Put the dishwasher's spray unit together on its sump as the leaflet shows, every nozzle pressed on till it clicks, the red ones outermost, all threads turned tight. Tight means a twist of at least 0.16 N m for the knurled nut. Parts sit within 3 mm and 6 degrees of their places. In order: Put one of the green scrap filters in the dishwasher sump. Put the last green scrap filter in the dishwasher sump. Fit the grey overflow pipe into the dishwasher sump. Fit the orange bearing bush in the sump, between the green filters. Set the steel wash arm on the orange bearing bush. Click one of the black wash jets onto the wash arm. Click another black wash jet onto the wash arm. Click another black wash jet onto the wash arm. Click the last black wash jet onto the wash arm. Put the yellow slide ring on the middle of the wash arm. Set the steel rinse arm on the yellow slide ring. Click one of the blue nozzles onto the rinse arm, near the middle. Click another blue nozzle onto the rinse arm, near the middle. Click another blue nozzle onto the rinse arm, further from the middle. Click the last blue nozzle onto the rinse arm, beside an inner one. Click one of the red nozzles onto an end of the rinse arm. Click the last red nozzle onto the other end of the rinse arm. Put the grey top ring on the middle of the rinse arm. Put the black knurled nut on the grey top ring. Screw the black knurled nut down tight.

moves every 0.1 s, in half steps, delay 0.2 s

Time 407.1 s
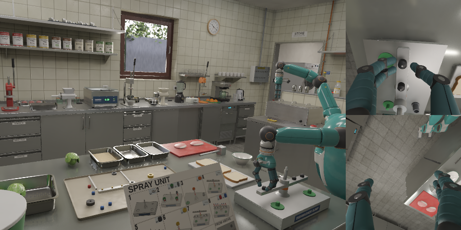C511 R709547762501600500470500405126t500425646i512574647m488574647e772514732 L610625520504600497445505584029t500523646i512477647m488478646e682564516

hold
L500490500t500504500i500496500m500496500
L500478500t500507500i500493500m500493500
L500462500
L500452500
L502452501
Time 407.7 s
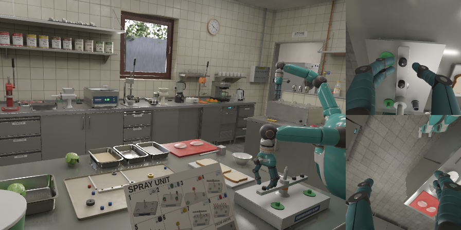C511 R709547762501600500470500405126t500425646i512574647m488574647e772514732 L610622520504600497445505584039t500529646i512472647m488472646e682563516

L502462501
L500480500
hold
hold
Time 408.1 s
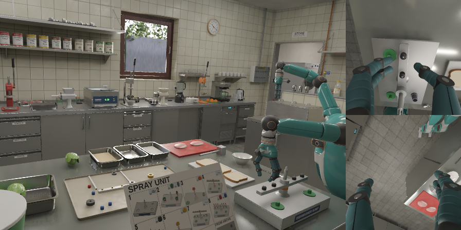C511 R709547762501600500470500405126t500425646i512574647m488574647e772514732 L610613520504600497445505584044t500531646i512470647m488470646e682560516

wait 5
L502500501
hold
L500500500
hold
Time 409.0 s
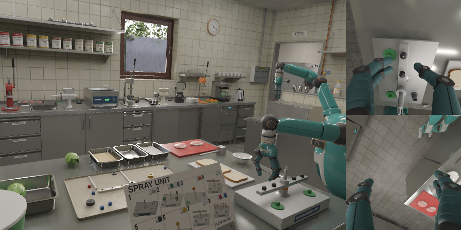C511 R709547762501600500470500405126t500425646i512574647m488574647e772514732 L610613520504600497445505584044t500531646i512470647m488470646e682560516

hold
B501498500
B503497500
B504495501
B505494501
B506492502
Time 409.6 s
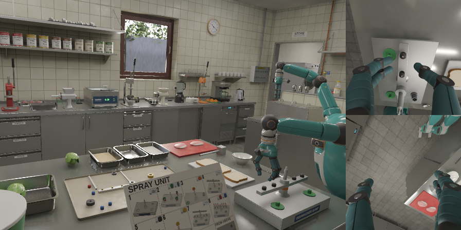C511 R709547763501600500470500405126t500425646i512574647m488574647e771514732 L610613520504600497445505584044t500531646i512470647m488470646e681560517

B507491502
B508490502
B509488502
B511486503
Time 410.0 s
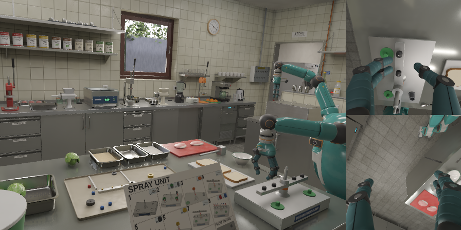C511 R707547767501600500470500404126t500425646i512574647m488574647e769514736 L609613524504600497445505583044t500531646i512470647m488470646e680560521

B512485503
B513484503
B514482504
B516480504
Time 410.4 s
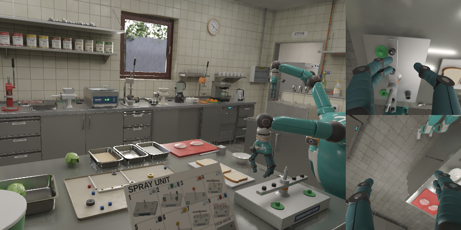C511 R704547772501600500471500404126t500425646i512574647m488574647e766514743 L607613528504600497444505583044t500531646i512470647m488470646e679560527

B517479504
B517478505
B518477505
B519476505
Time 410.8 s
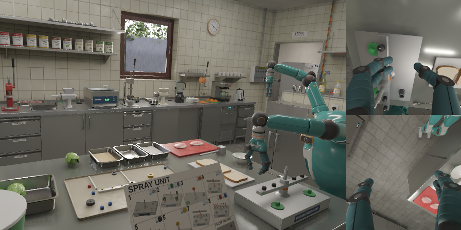C511 R698547782501600500472500404126t500425646i512574647m488574647e761514753 L604613537504600497443505582044t500531646i512470647m488470646e676560536

B520475505
B522473506
B523472506
B523471506
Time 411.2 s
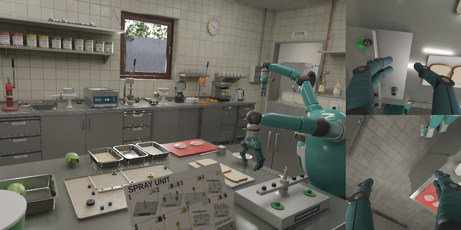C511 R691547792501600500474500404126t500425646i512574647m488574647e754514765 L601613546504600497442505581044t500531646i512470647m488470646e673560547

B524470506
B525468506
B526467506
B526467507
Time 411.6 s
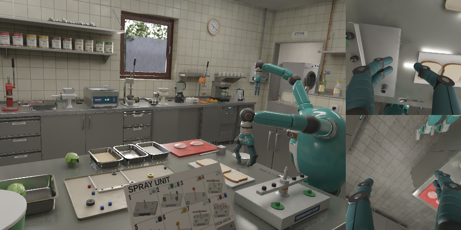C511 R681547807501600500476500403126t500425646i512574647m488574647e745514780 L596613559504600497441505580044t500531646i512470647m488470646e668560560

B527466507
B528465507
B529464508
B529464508
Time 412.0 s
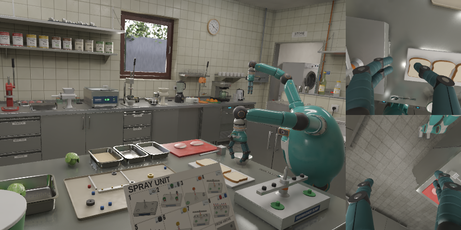C511 R671547823501600500477500403126t500425646i512574647m488574647e736514797 L591613573504600497439505579044t500531646i512470647m488470646e663560575

B530463508
B530462507
B531461508
B531461508
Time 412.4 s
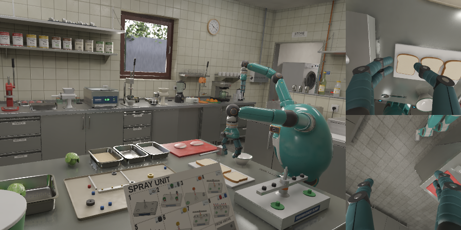C511 R659547839501600500480500402126t500425646i512574647m488574647e724514815 L585613588505600497437505578044t500531646i512470647m488470646e656560591

B531461508
B532460508
B532460508
B532460509
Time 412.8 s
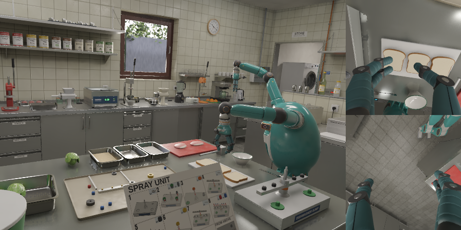C511 R648547854501600500482500402126t500425646i512574647m488574647e712514834 L579613602505600497436505576044t500531646i512470647m488470646e649560609

B533459509
B533458508
B533459508
B533459508
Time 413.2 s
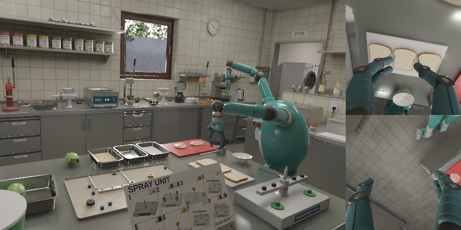C511 R632547874501600500485500401126t500425646i512574647m488574647e698514853 L570613619505600498433505574044t500531646i512470647m488470646e642560627

B533459509
B533459509
B533459509
B533459508
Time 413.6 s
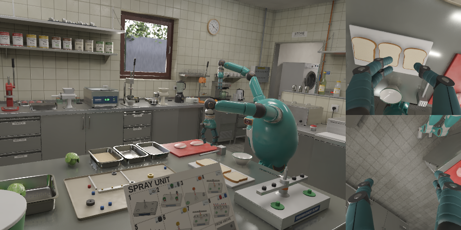C511 R617547892501600500487500401126t500425646i512574647m488574647e684514873 L562613636505600498432505573044t500531646i512470647m488470646e633560645

B532459508
B532459508
B532460508
B532460508
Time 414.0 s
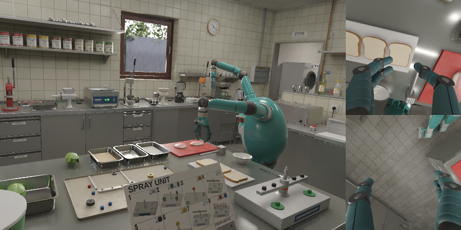C511 R602547909501600500490500401126t500425646i512574647m488574647e669514892 L553613652505600498430505571044t500531646i512470647m488470646e624560663

B531461508
B531461508
B531462508
B530462508
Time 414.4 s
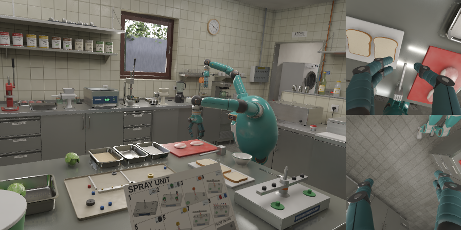C511 R589547924501600500492500400126t500425646i512574647m488574647e655514910 L546613665505600498428505569044t500531646i512470647m488470646e615560680

B530463508
B529464508
B528465507
B528465507
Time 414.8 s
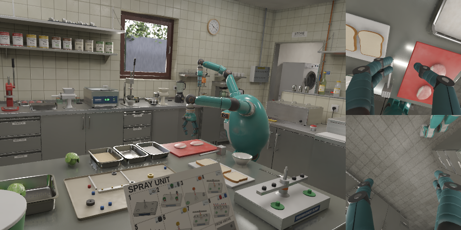C511 R572547941501600500495500400126t500425646i512574647m488574647e640514927 L536613682505600498426505567044t500531646i512470647m488470646e606560696

B527466507
B526467507
B525468506
B525469506
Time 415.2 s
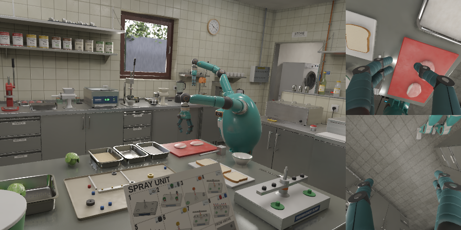C511 R560547953501600500496500400126t500425646i512574647m488574647e626514942 L529613693505600498425505566044t500531646i512470647m488470646e598560710

B524470506
B523471506
B522472506
B522473506
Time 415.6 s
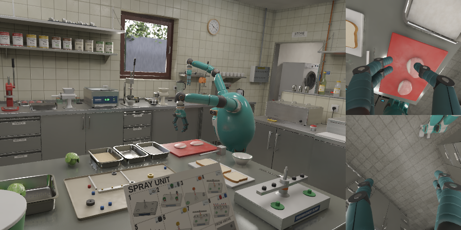C511 R545547967501600500499500400126t500425646i512574647m488574647e614514955 L520613706505600498424505564044t500531646i512470647m488470646e590560723

B521474505
B519476505
B518477505
B517478505
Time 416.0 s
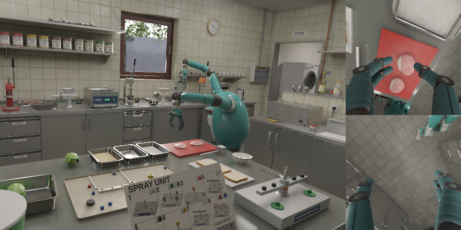C511 R534547977501600500500500400126t500425646i512574647m488574647e603514967 L513613716505600498423505563044t500531646i512470647m488470646e582560734

B516479504
B515481504
B514483503
B513484503
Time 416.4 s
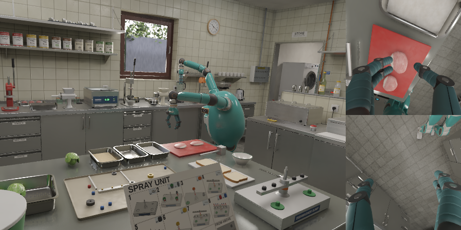C511 R525547985501600500502500400126t500425646i512574647m488574647e594514976 L508613724505600498422505562044t500531646i512470647m488470646e577560743

B512485503
B511487503
B509488503
B508489502
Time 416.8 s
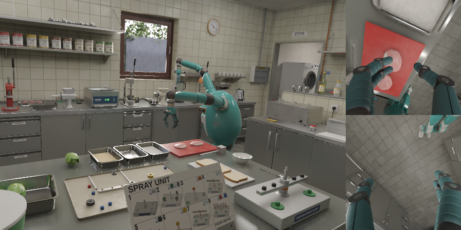C511 R518547991501600500503500400126t500425646i512574647m488574647e587514982 L503613730505600498421505561044t500531646i512470647m488470646e572560750

B507491502
B506493501
B504495501
B503496501
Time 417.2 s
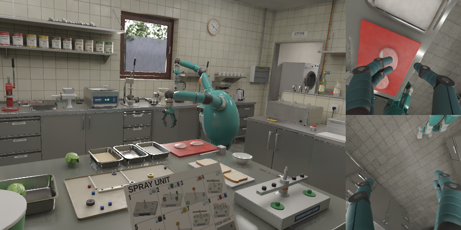C511 R513547995501600500503500400126t500425646i512574647m488574647e583514987 L500613733505600498421505561044t500531646i512470647m488470646e569560754

B502497501
hold
B502499501
B506500503
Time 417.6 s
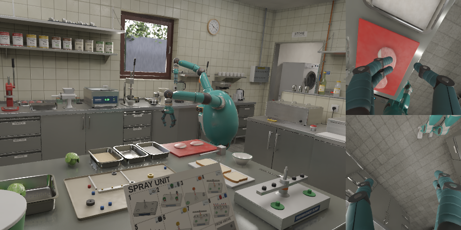C511 R512547997501600500504500400126t500425646i512574647m488574647e581514989 L499613735505600498420505560044t500531646i512470647m488470646e568560756

B511499506
B516499508
B520498511
B524498514
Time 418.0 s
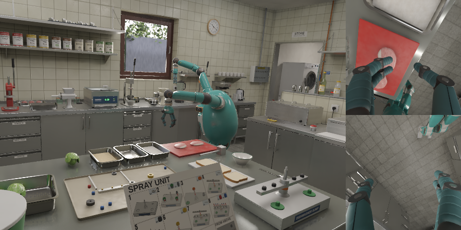C511 R510547996501600500504500400126t500425646i512574647m488574647e577514988 L499612734505600498420505560044t500531646i512470647m488470646e567560755

B528497516
B533497518
B537497520
B541497523
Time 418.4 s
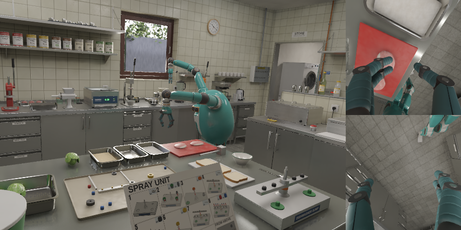C511 R496547993501600500508500400126t500425646i512574647m488574647e563514987 L495613731505600499418505557044t500531646i512470647m488470646e562560754

B545497525
B549496527
B552496528
B555496530
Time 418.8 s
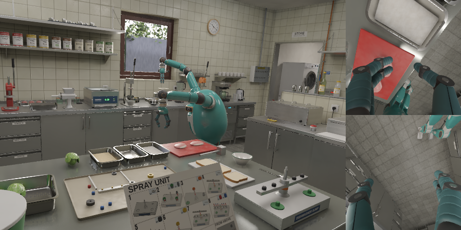C511 R470547984501600500515500401126t500425646i512574647m488574647e539514984 L488613723505600499414505551044t500531646i512470647m488470646e553560752

B558496532
B561496534
B564496536
B566496537
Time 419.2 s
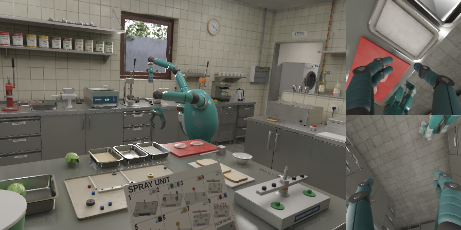C511 R437547972501600500524500403126t500425646i512574647m488574647e507514978 L479613713505600499410505543044t500531646i512470647m488470646e542560747

B568496538
B570495539
B572495540
B573495540
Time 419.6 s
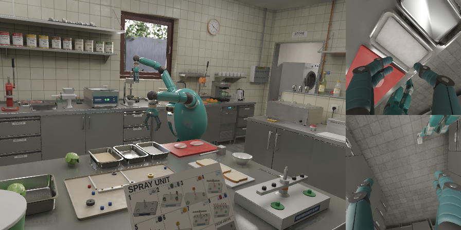C511 R400547952501600500535500406126t500425646i512574647m488574647e469514965 L471613699505600500406505533044t500531646i512470647m488470646e529560740

B574496541
B575496541
B575495542
B575495542
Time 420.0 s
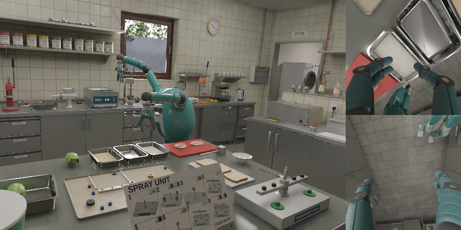C511 R362547926501600500546500411126t500425646i512574647m488574647e428514947 L463613684505600501402505521044t500531646i512470647m488470646e516560731

B575495542
B575496541
B575496541
B574496541
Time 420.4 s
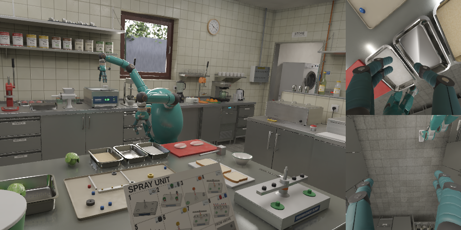C511 R331547898501600501556500417126t500425646i512574647m488574647e389514924 L457613668505600501401505510044t500531646i512470647m488470646e504560721

B572495540
B571495539
B569495538
B567496538
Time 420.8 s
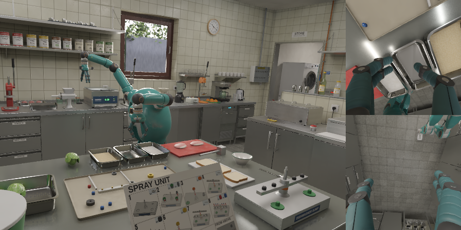C511 R299547862501600501565500424126t500425646i512574647m488574647e354514896 L453613650505600502400505497044t500531646i512470647m488470646e493560708

B565496537
B562496535
B560496533
B557496531
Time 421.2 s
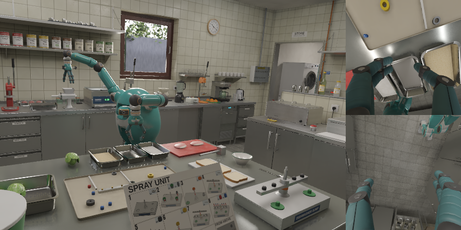C511 R271547822501600501575500433126t500425646i512574647m488574647e325514866 L452613632505600503401505484044t500531646i512470647m488470646e484560696

B553496529
B550496528
B546496526
B543497524
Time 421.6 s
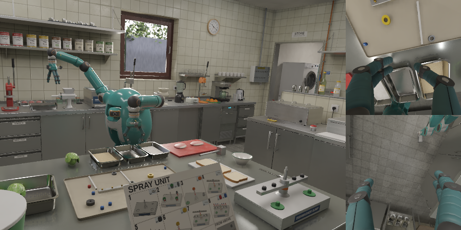C511 R254547790501600501581500441126t500425646i512574647m488574647e304514839 L452613618504600503403505475044t500531646i512470647m488470646e478560685

B539497521
B535497519
B531497517
B526498515
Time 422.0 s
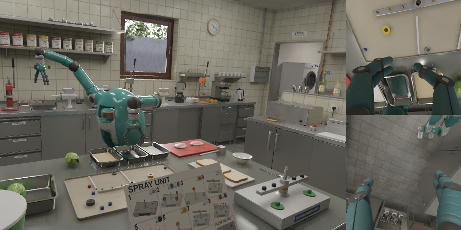C511 R244547767501600501584500446126t500425646i512574647m488574647e289514817 L453613609504600503405505469044t500531646i512470647m488470646e474560676

B522498512
B517498510
B513499507
B508499505
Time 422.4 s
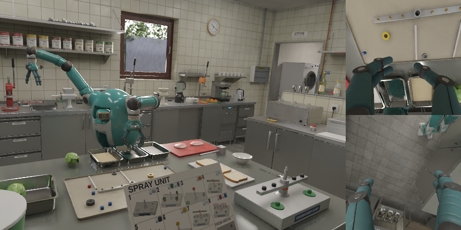C511 R238547750501600501587500451126t500425646i512574647m488574647e281514803 L454613601504600504407505464044t500531646i512470647m488470646e472560670

B504500502
hold
hold
hold
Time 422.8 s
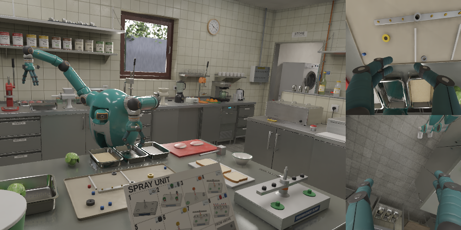C511 R235547742501600501588500452126t500425646i512574647m488574647e278514798 L454613599504600504408505462044t500531646i512470647m488470646e472560669

hold
L519510499
L540522497499498502500
L557542496
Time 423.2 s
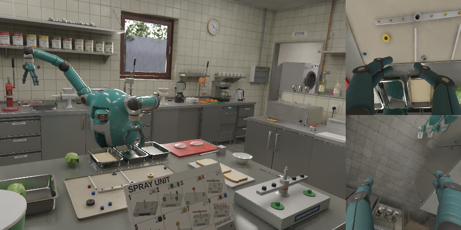C511 R236547743500600501588500452126t500425646i512574647m488574647e278514798 L455613599504600504407505462044t500531646i512470647m488470646e472560669

L566558497498498501500
L567570499497496503500
L563576500497496503500
L556578500497496503500
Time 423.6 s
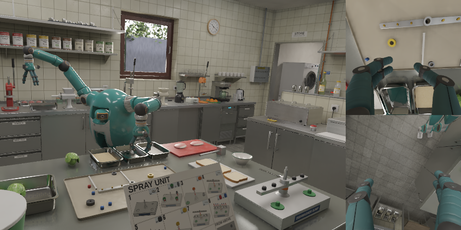C511 R236547743500600501588500452126t500425646i512574647m488574647e278514798 L466621598503600503408504461044t500531646i512470647m488470646e475563670

L546578499
L531566501498498501500
L516550501498498501500
L506528500
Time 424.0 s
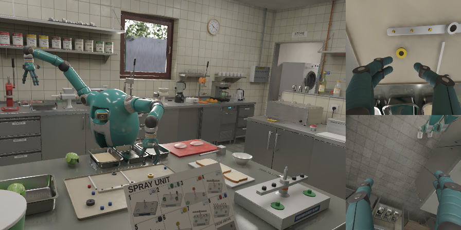C511 R236547743501600501588500452126t500425646i512574647m488574647e278514798 L477636598501600501409501459044t500531646i512470647m488470646e478569671

hold
hold
hold
hold
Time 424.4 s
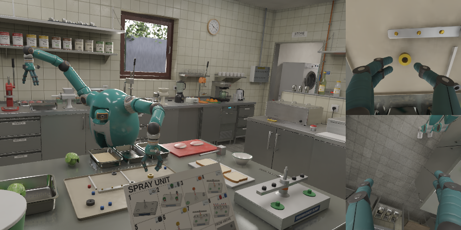C511 R236547743500600501588500452126t500425646i512574647m488574647e278514798 L480645598500600500409500458044t500531646i512470647m488470646e478572671

hold
L500498500
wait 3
L496512499
L495526496
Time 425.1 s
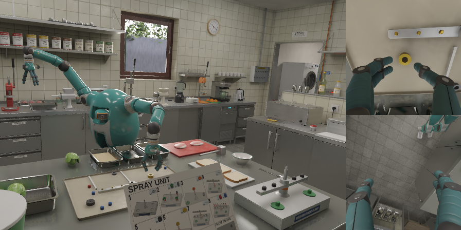C511 R236547743500600501588500452126t500425646i512574647m488574647e278514798 L480644598500600500409500458044t500531646i512470647m488470646e479572671

L497536497
L498536499
L500530500
L500518500
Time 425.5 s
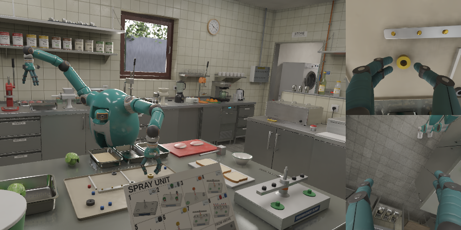C511 R236547743500600501588500452126t500425646i512574647m488574647e278514798 L479650598500600500409500458044t500531646i512470647m488470646e477574670

hold
hold
L500502500
hold
L500504500
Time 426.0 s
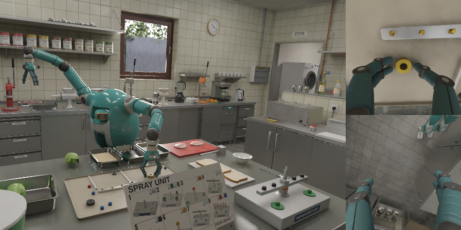C511 R236547743500600501588500452126t500425646i512574647m488574647e278514798 L480653598500600500409500458044t500531646i512470646m488470646e477576670

L500506500
L500508500
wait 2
L498502501t500495500i500504500m500504500
L498496501
Lt500495500m500504500
L500496500t500495500i500504500m500504500
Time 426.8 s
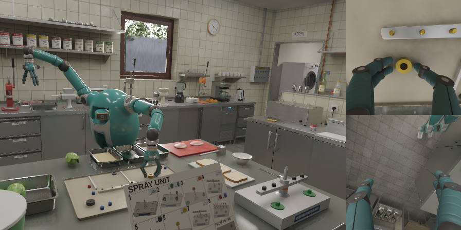C511 R236547743501600501588500452126t500425646i512574647m488574647e278514798 L479653598501600500409501458041t500529646i512471646m488471646e477576670

Lt500495500i500504500m500504500
Lt500495500i500504500m500504500
L500500500t500495500i500504500m500504500
Lt500495500i500504500m500504500
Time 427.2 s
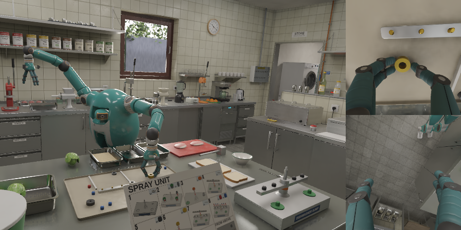C511 R236547743500600501588500452126t500425646i512574647m488574647e278514798 L479653598500600500409500458030t500523645i512476646m488476646e477576670

L500496500t500499499i500500501m500500501
L500474500t500495498i500503499m500503499
L500448500t500491497i500506498m500506498
L494422505t500489496i500509497m500509497
L485408510
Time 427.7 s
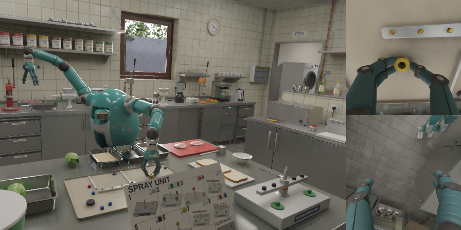C511 R236547743500600501588500452126t500425646i512574647m488574647e278514798 L479651598500600500409500458027t500521645i512477647m488477647e478575671

L471404521m500509498
L457410531t500490497
L447418538500500500500
L443424544
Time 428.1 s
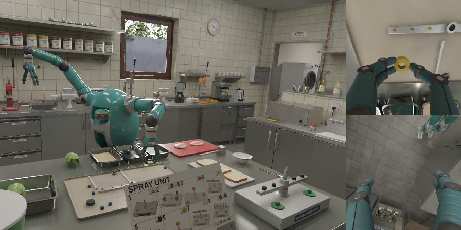C511 R236547743500600501588500452126t500425646i512574647m488574647e278514798 L476632600500600500409500458025t500520645i512478646m488478646e481566674

L442430547500500500500
L444436548
L452456542
L465474533
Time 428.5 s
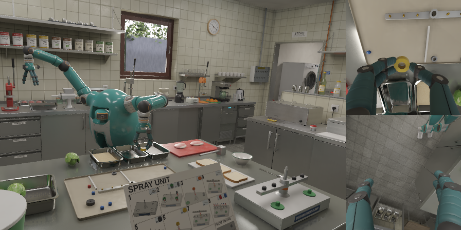C511 R236547743500600501588500452126t500425646i512574647m488574647e278514798 L464616610500600499409500458025t500520645i512478646m488478647e486557681

L482490520
hold
hold
hold
